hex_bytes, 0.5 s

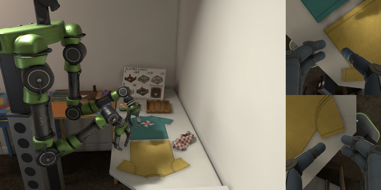R -118 769 1114, 0 100 0, -71 0 -71, 27, tips 0 -23 145, 12 22 146, -12 22 146. L -64 772 1343, 0 100 0, 80 1 -60, 27, tips 0 23 146, 12 -21 147, -12 -21 147. Base. Camera 914, 0 38 92, 100 0 0

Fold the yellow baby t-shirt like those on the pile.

801802A42800800800C7A800800800800800800800800800805800A43800800800C80800800800800800800800800800800800800
